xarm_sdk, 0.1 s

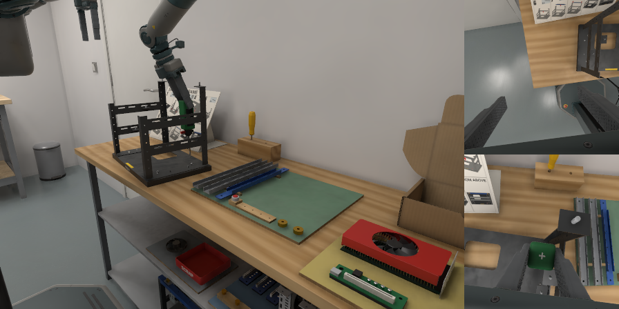R 570 -161 1054, 38 -10 -92, -13 -99 6, 42. L 472 399 1307, 0 0 -100, 0 -100 0, 128. Base. Camera -76 -1058 1219, 67 68 -31, 71 -70 0
right.set_servo_cartesian([570.0, -160.7, 1054.0, 176.4, -22.8, -6.1])
right.set_gripper_position(276)
left.set_servo_cartesian([472.0, 399.3, 1306.5, -180.0, 0.1, 0.0])
left.set_gripper_position(850)
base.move(0.0, 0.0, 0.0)

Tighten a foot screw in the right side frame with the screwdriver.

right.set_servo_cartesian([568.6, -167.2, 1050.1, 176.1, -22.7, -6.0])
right.set_gripper_position(210)
left.set_servo_cartesian([472.6, 399.5, 1306.1, -179.9, 0.1, 0.0])
base.move(0.0, -0.2, 0.0)
